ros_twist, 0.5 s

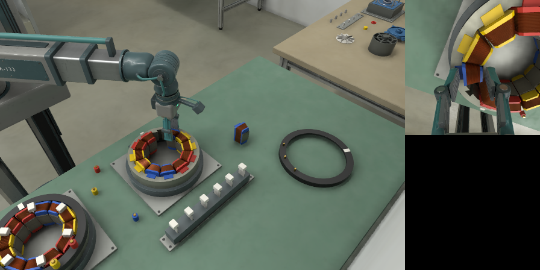R 514 364 88, 0 0 -100, 50 -87 0, 41. Base. Camera 1066 -15 767, -51 47 -73, 69 73 -1

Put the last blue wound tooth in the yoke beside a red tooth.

twist: {linear: {x: 0.025, y: 0.038, z: 0.064}, angular: {x: 0.00, y: 0.00, z: 0.19}}
gripper: {position: 0.041}
cmd_vel: {linear: {x: 0.000, y: 0.000}, angular: {z: 0.000}}
